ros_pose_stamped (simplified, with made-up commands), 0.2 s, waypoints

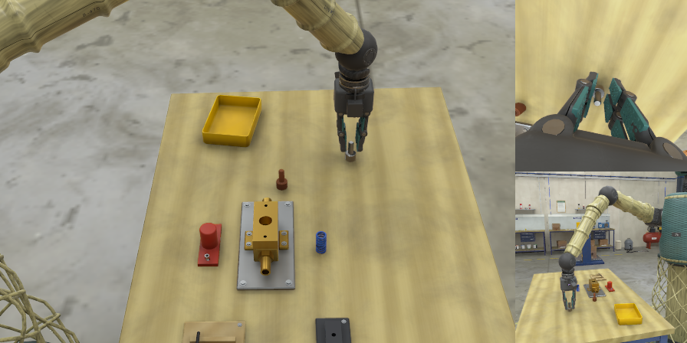R 908 -318 48, -1 0 -100, 78 -63 0, 23. Base. Camera 15 -1209 1026, 44 62 -65, 79 -61 -5
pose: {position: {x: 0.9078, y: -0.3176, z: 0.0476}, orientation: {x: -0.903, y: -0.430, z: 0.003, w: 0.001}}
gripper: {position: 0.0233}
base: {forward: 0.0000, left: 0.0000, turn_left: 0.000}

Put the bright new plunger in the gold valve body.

pose: {position: {x: 0.9073, y: -0.3170, z: 0.0486}, orientation: {x: -0.902, y: -0.431, z: 0.000, w: 0.000}}
gripper: {position: 0.0022}
base: {forward: 0.0000, left: 0.0000, turn_left: 0.001}
